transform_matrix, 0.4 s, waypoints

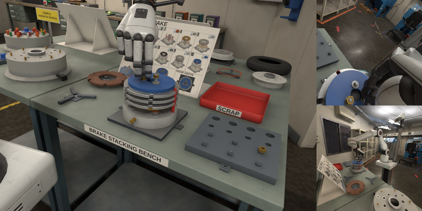R 528 -167 1039, 0 -1 -100, -98 -19 0, 0, tips 19 63 172, 33 75 176, 8 81 178, -14 58 83, -31 58 76. Base. Camera -93 -377 1264, 86 22 -46, 28 -96 7
matrix: 0.187 -0.982 -0.002 0.528 -0.982 -0.187 -0.012 -0.167 0.011 0.005 -1.000 1.039; gripper: 0.000; thumb: 0.019 0.063 0.172; index: 0.033 0.075 0.176; middle: 0.008 0.081 0.178; ring: -0.014 0.058 0.083; little: -0.031 0.058 0.076
base: 0.000 0.000 0.000

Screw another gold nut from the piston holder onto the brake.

matrix: -0.643 -0.766 -0.008 0.528 -0.766 0.643 0.001 -0.170 0.005 0.007 -1.000 1.034; thumb: 0.023 0.067 0.171; index: 0.032 0.074 0.175; middle: 0.008 0.072 0.174; ring: -0.015 0.061 0.080; little: -0.031 0.060 0.072
